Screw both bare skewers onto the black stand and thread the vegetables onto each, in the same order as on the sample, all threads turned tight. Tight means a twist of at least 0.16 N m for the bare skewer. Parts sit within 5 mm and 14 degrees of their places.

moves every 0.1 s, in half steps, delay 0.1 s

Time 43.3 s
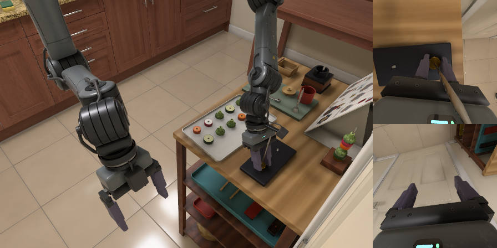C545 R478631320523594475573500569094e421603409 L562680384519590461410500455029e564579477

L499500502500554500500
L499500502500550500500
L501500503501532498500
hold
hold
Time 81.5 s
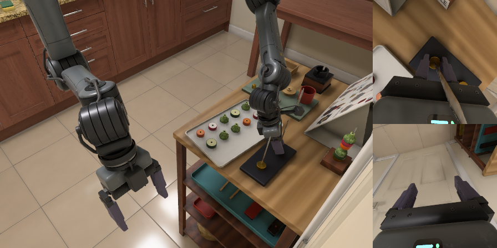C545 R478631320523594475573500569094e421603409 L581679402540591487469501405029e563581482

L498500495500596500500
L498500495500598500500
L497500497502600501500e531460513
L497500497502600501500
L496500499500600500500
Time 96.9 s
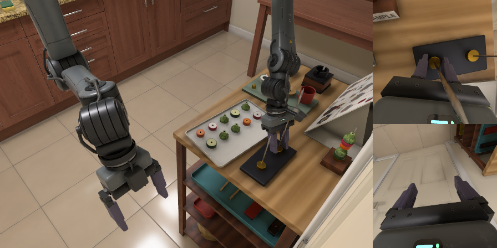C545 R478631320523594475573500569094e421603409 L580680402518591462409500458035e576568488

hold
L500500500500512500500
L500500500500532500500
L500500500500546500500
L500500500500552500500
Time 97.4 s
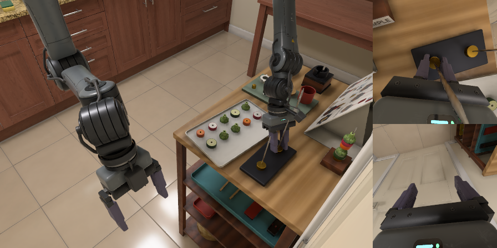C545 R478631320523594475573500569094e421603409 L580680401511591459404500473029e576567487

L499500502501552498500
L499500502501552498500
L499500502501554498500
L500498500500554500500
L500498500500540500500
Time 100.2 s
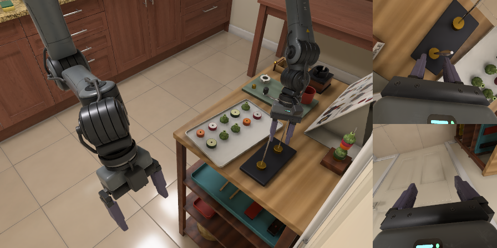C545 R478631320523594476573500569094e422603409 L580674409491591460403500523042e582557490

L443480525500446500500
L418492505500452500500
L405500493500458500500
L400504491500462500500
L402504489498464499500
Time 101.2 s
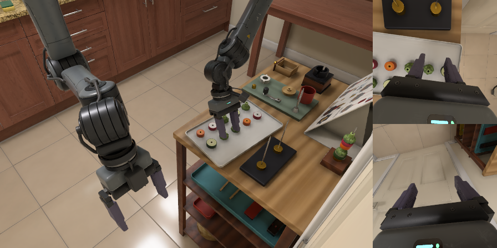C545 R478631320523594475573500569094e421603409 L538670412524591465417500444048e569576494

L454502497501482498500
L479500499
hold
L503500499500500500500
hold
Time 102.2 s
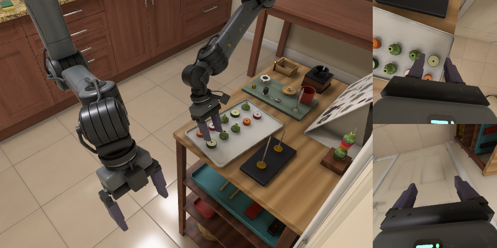C545 R478631320523594475573500569094e421603409 L524673411530591470429501430048e561583489

L500548500
L500538500
L500524500
L502512501
hold
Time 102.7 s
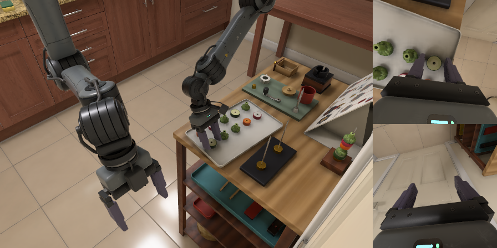C545 R478631320523594475573500569094e421603409 L524682411530591470429500430048e559585484

hold
L500500500500500500482
hold
hold
hold
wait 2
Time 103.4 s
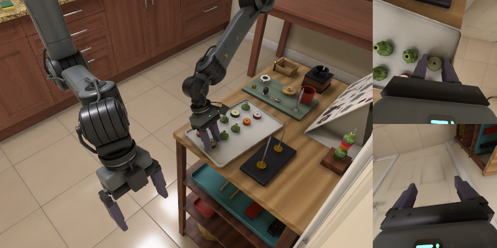C545 R478631320523594475573500569094e421603409 L524683411530591470429500430036e559585484

hold
L500500500500500500494
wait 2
L500474500
L503446497
L519426488
L532418475
L548420466
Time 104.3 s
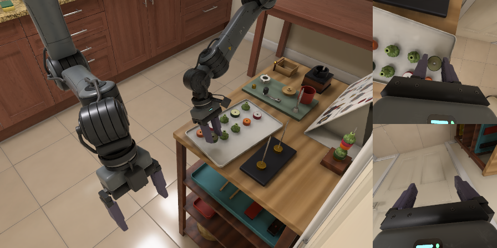C545 R478631320523594475573500569094e421603409 L525675410530591470429500430036e562583488

L558426461
L561428458500500500500
L563428454
L565432453
L569440452
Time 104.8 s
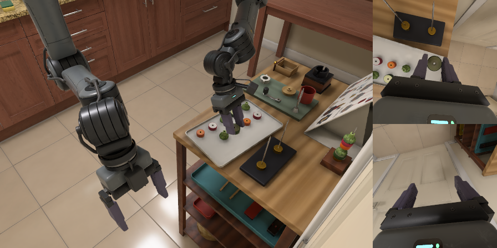C545 R478631320523594476573500569094e421603409 L539653400529591470428500430036e555588496

L575458450
L575476448
L561488458
L541498472
L519502488
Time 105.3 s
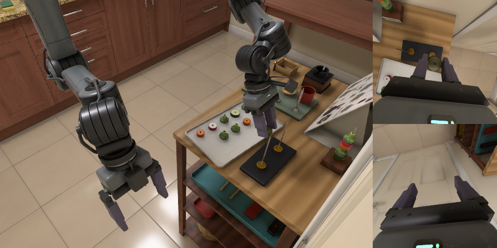C545 R478631320523594475573500569094e421603409 L560641386530591470429500430036e551590485

hold
hold
hold
hold
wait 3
L500504500
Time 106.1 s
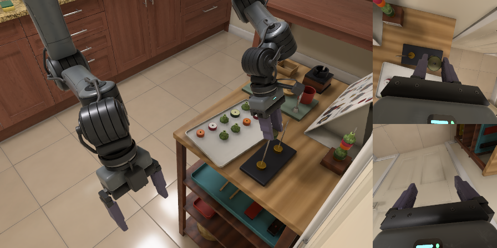C545 R478631320523594475573500569094e421603409 L562642384530591470429500430036e553589484

L500508500
L501510498
L501510498
L500508500
L500506500
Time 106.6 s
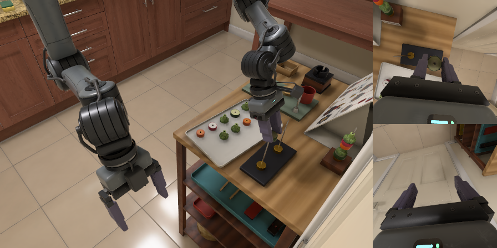C545 R478631320523594475573500569094e421603409 L562644384530591470429500430036e554588484

hold
hold
hold
L500524500
L500552500
L498576499
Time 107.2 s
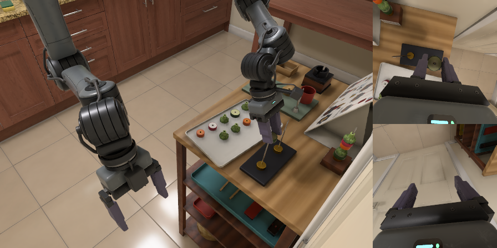C545 R478631320523594475573500569094e421603409 L563645384530591470429500430036e555587484

L500590500
L500594500
L500590500
L500568500
L500542500500500500511
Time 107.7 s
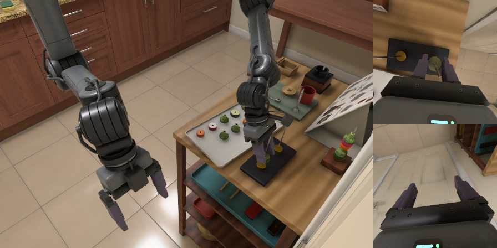C545 R478631320523594475573500569094e421603409 L563668384530591470429501430036e558585481

L500520500
hold
hold
hold
hold
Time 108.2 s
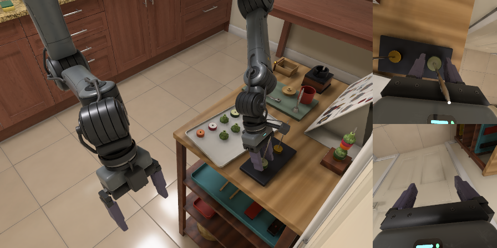C545 R478631320523594475573500569094e421603409 L563676384530591470429500430047e557586479

L487492514
L473482529
L460476543e504504550
L450470553e503504558
L446478564e505498559
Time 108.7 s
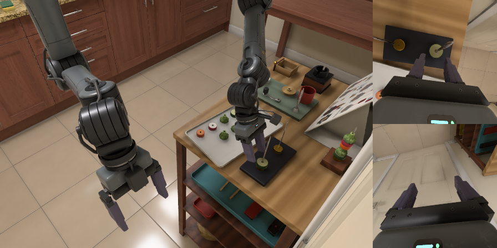C545 R478631320523594476573500569094e421603409 L556672391530591470429500430047e558586486

L449490569e508492556
L452498572e511488553
L454502573e513484547
L455506569e514482539
L459506564500502500500e515484529
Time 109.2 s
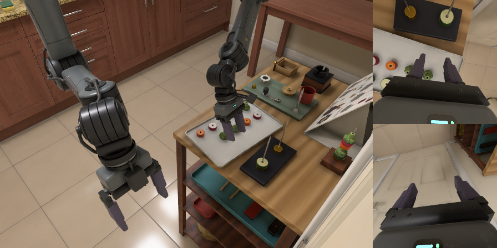C545 R478631320523594476573500569094e421603409 L542670411530591470429500430047e560584501

L469504546
L481502530
L491500514
hold
hold
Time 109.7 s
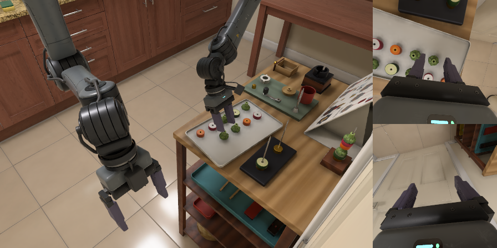C545 R478631320523594475573500569094e421603409 L536670420530591470428500430047e563581506

hold
hold
L501516498
L501532498
L500542500
L500548500
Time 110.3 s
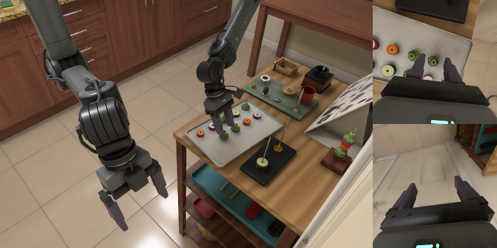C545 R478631320523594475573500569094e421603409 L536675420530591470428500430047e562581504

L500540500
L500526500
L500512500
L499504502
hold
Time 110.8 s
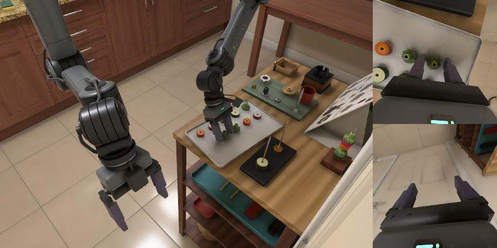C545 R478631320523594475573500569094e421603409 L536683420530591470428500430047e560584501

L502500501500498500482
hold
L500500500
hold
hold
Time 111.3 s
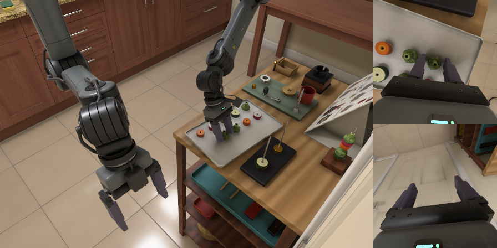C545 R478631320523594475573500569094e421603409 L536683420530591470429500430038e560584501

hold
hold
hold
L500474500500500500494
L503446497
L512428483
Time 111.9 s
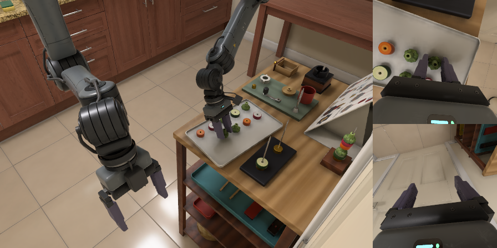C545 R478631320523594475573500569094e421603409 L536679420530591470429500430034e561583502

L521418469
L531418454
L540424446
L541428442
L541430442
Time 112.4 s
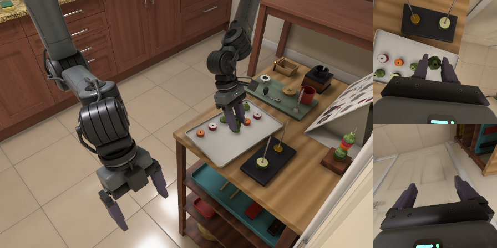C545 R478631320523594475573500569094e421603409 L544657409530591470429500430034e560583506

L546432440500500500500
L549440437
L553458432
L554478430
L543490443
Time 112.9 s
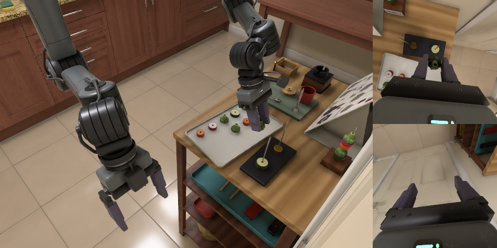C545 R478631320523594475573500569094e421603409 L557642391529591470429500430034e546594494

L528496463
L512500483
hold
hold
hold
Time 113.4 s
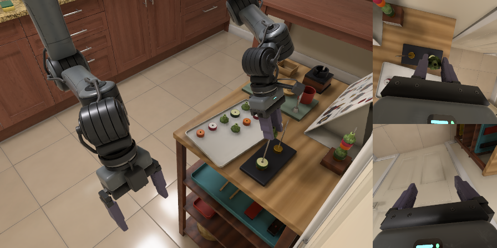C545 R478631320523594475573500569094e421603409 L562641384530591470429500430034e549592485

hold
L500502500
L500506500
L500508500
L500508500
L501508498
L501508498
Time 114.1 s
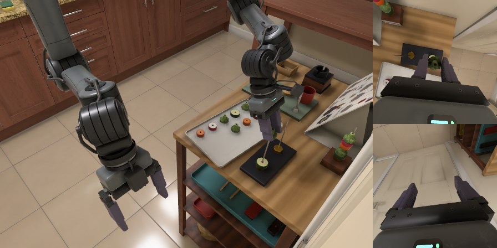C545 R478631320523594475573500569094e421603409 L562643384530591470429500430034e550591485

L500506500
hold
hold
hold
L500520500
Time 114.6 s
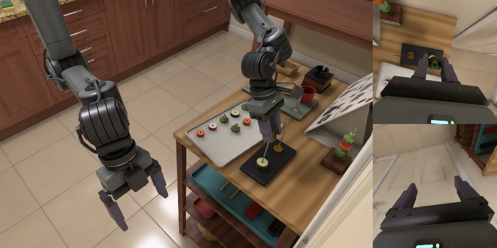C545 R478631320523594475573500569094e421603409 L562644384530591470429500430034e551591485

L500546500
L500568500
L500582500e515488499
L500586500e505494493
L498580499
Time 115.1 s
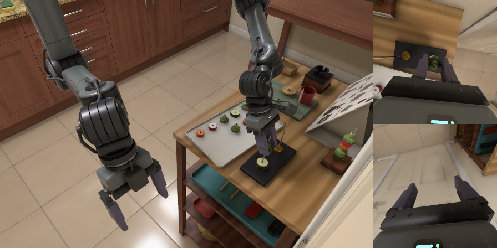C545 R478631320523594475573500569094e421603409 L563661384530591470429500430034e555588485

L500560500
L500536500500502500511
L500518500
hold
hold
